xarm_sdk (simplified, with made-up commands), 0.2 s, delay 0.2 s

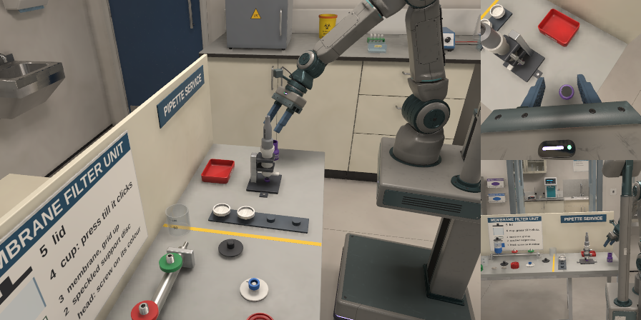R 520 181 128, 43 44 -79, 72 -70 0, 55. Camera 253 1236 612, 30 -82 -49, -95 -33 -3
arm.set_servo_cartesian([519.8, 181.0, 128.5, 179.9, -37.6, 45.8])
arm.set_gripper_position(427)

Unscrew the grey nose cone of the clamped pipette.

arm.set_servo_cartesian([511.5, 230.1, 200.7, 179.8, -22.3, 46.6])
